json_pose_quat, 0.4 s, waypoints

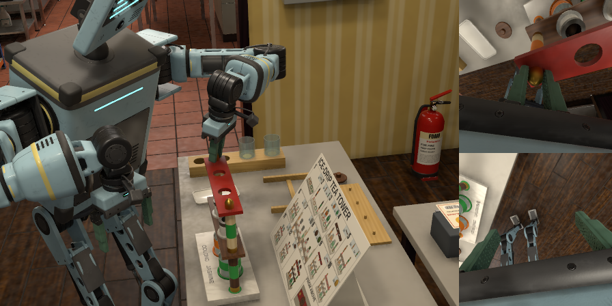R 419 -270 317, 0 0 -100, -10 -100 0, 110. L 346 131 293, -20 -4 -98, 18 -98 0, 22. Base. Camera 1239 -924 1055, -55 68 -48, 80 60 -6
{"right": {"position": [0.419, -0.270, 0.317], "rotation": [0.000, 0.999, -0.049, 0.000], "gripper": 0.110}, "left": {"position": [0.346, 0.131, 0.293], "rotation": [0.011, 0.991, 0.090, -0.101], "gripper": 0.022}, "base": [0.000, 0.000, 0.000]}

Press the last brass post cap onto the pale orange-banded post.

{"left": {"position": [0.346, 0.131, 0.287], "rotation": [0.011, 0.990, 0.092, -0.102], "gripper": 0.012}}
